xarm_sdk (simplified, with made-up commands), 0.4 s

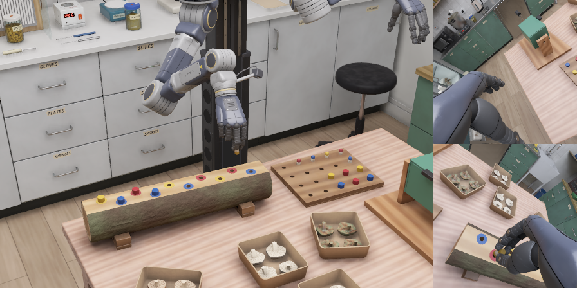R 519 -314 1046, 0 0 -100, 97 -23 0, 2, tips 15 37 125, 25 54 126, 6 55 126, -10 42 58, -22 41 53. L 458 319 1237, 0 0 -100, -100 0 0, 96, tips 15 12 123, 21 -106 124, 4 -106 125, -13 -107 122, -28 -104 102. Base. Camera 1801 -1053 1915, -76 40 -51, 47 88 -1
right.set_servo_cartesian([519.2, -313.7, 1045.7, -179.9, -0.3, 76.5])
right.set_gripper_position(22)
right.move_thumb(15.1, 36.8, 124.8)
right.move_index(24.8, 54.0, 125.8)
right.move_middle(5.9, 54.7, 126.0)
right.move_ring(-10.4, 41.9, 57.7)
right.move_little(-21.6, 41.1, 52.5)
left.set_servo_cartesian([458.1, 319.0, 1237.0, 179.9, 0.1, -90.0])
left.set_gripper_position(850)
left.move_thumb(15.1, 12.0, 123.1)
left.move_index(21.1, -105.6, 124.2)
left.move_middle(4.0, -106.2, 125.3)
left.move_ring(-12.5, -106.9, 121.5)
left.move_little(-28.1, -104.4, 102.2)
base.move(0.0, 0.0, 0.0)

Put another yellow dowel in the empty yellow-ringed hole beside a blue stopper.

right.set_servo_cartesian([515.0, -415.2, 1046.5, -180.2, 0.2, 67.1])
right.set_gripper_position(0)
right.move_thumb(15.9, 46.0, 121.6)
right.move_index(23.1, 48.6, 123.9)
right.move_middle(6.4, 50.3, 123.6)
right.move_ring(-10.6, 42.2, 57.3)
right.move_little(-20.7, 40.1, 53.4)
left.set_servo_cartesian([458.1, 318.8, 1236.8, 179.9, 0.1, -90.0])
